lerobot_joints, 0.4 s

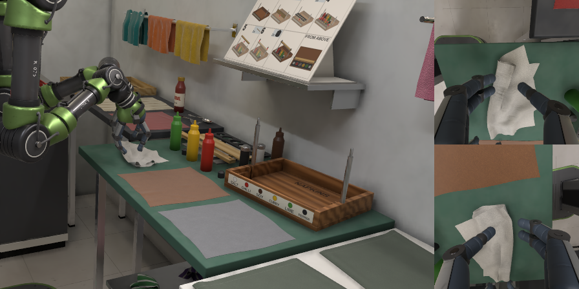R joints -31 -13 130 -24 -81 -147, 403 -86 58, 6 0 -100, -99 10 -6, 37, tips 0 -28 146, 12 27 146, -12 27 146. L joints -24 -4 122 -12 -79 -163, 453 77 55, 0 0 -100, 99 -10 0, 37, tips 0 27 146, 12 -27 147, -12 -26 146. Torso joints 608. Base. Camera -183 -1454 532, 53 80 -28, 84 -53 10
{"right_j1.pos": -30.7, "right_j2.pos": -12.6, "right_j3.pos": 129.5, "right_j4.pos": -24.2, "right_j5.pos": -80.6, "right_j6.pos": -147.1, "right_grip.pos": 29, "right_thumb_x.pos": 0.0, "right_thumb_y.pos": -27.7, "right_thumb_z.pos": 145.5, "right_index_x.pos": 11.5, "right_index_y.pos": 26.7, "right_index_z.pos": 146.3, "right_middle_x.pos": -11.5, "right_middle_y.pos": 26.5, "right_middle_z.pos": 146.4, "left_j1.pos": -24.3, "left_j2.pos": -4.3, "left_j3.pos": 122.0, "left_j4.pos": -11.9, "left_j5.pos": -79.3, "left_j6.pos": -163.4, "left_grip.pos": 29, "left_thumb_x.pos": 0.0, "left_thumb_y.pos": 27.4, "left_thumb_z.pos": 145.7, "left_index_x.pos": 11.5, "left_index_y.pos": -26.6, "left_index_z.pos": 146.7, "left_middle_x.pos": -11.5, "left_middle_y.pos": -26.5, "left_middle_z.pos": 146.4, "t1.pos": 608.4, "forward.pos": 0.0, "left.pos": 0.0, "turn_left.pos": 0.0}

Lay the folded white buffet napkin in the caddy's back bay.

{"right_j1.pos": -29.4, "right_j2.pos": -9.5, "right_j3.pos": 127.8, "right_j4.pos": -23.3, "right_j5.pos": -85.0, "right_j6.pos": -147.3, "right_grip.pos": 30, "right_thumb_x.pos": 0.0, "right_thumb_y.pos": -28.0, "right_thumb_z.pos": 145.5, "right_index_x.pos": 11.5, "right_index_y.pos": 26.8, "right_index_z.pos": 146.2, "right_middle_x.pos": -11.5, "right_middle_y.pos": 26.6, "right_middle_z.pos": 146.3, "left_j1.pos": -24.0, "left_j2.pos": -5.3, "left_j3.pos": 123.3, "left_j4.pos": -10.2, "left_j5.pos": -79.3, "left_j6.pos": -165.9, "left_grip.pos": 29, "left_thumb_x.pos": 0.0, "left_thumb_y.pos": 27.5, "left_thumb_z.pos": 145.6, "left_index_x.pos": 11.5, "left_index_y.pos": -26.7, "left_index_z.pos": 146.6, "left_middle_x.pos": -11.5, "left_middle_y.pos": -26.3, "left_middle_z.pos": 146.4, "t1.pos": 608.4, "forward.pos": 0.0, "left.pos": 0.0, "turn_left.pos": 0.0}
